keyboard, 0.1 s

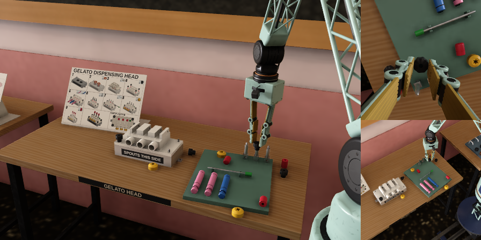R 317 603 1225, 0 100 0, -72 0 70, 29. Base. Camera 765, 1 40 92, 100 -2 0

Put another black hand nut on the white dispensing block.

> a23 r8 w11 q2 x9
